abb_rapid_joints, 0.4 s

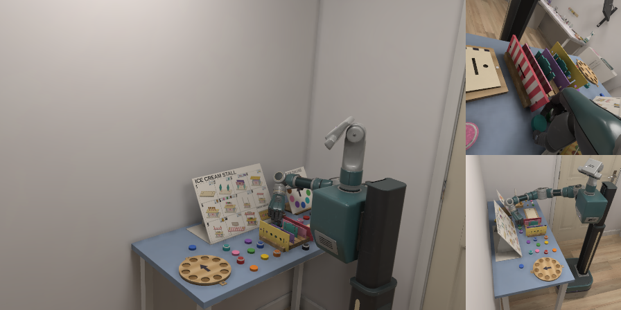R joints 71 29 -71 54 107 -101 -108, 572 -148 16, -1 1 -100, -69 73 1, 17, tips 14 23 124, 15 66 125, 6 44 73, -10 40 65, -21 39 58. Torso joints 626. Base. Camera -871 1117 910, 79 -54 -28, -55 -83 4
MoveAbsJ [70.8,29.5,-71.1,54.0,106.5,-100.8,-108.4], vmax, fine, tool0;
g_MoveTo 16.8;
Set_thumb [14.4,23.2,124.4];
Set_index [15.0,66.3,125.0];
Set_middle [6.5,43.6,72.6];
Set_ring [-9.9,40.0,64.7];
Set_little [-21.5,39.4,58.3];
Set_torso [626.4];
Set_base [0.0,0.0,0.0];

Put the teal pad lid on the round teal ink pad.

MoveAbsJ [73.8,27.8,-68.9,57.0,107.5,-101.6,-99.4], vmax, fine, tool0;
g_MoveTo 1.2;
Set_thumb [15.9,38.3,121.1];
Set_index [17.1,52.2,121.0];
Set_middle [6.5,43.7,68.6];
Set_ring [-9.8,39.9,60.7];
Set_little [-20.5,40.4,55.3];
Set_base [-0.1,0.0,0.0];
